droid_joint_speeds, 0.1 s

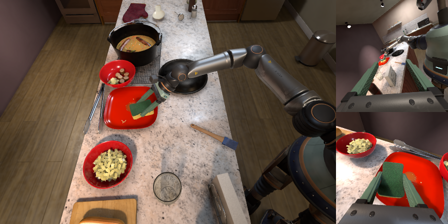R joints 75 115 -86 81 -69 31 -16, 333 -758 1008, 71 -33 -62, -44 -90 -2, 55. L joints 66 22 -22 86 -48 90 -61, 392 47 1260, -41 -91 -7, -84 40 -36, 80. Torso joints 336. Camera 581 -348 1655, -40 -40 -83, -69 72 -2

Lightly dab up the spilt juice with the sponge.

[-0.74, -0.17, 0.42, -0.11, -0.92, -0.25, 1.52, 0.32, 0.00, 0.00, 0.00, 0.00, 0.00, 0.00, 0.00, 0.00, 0.000]
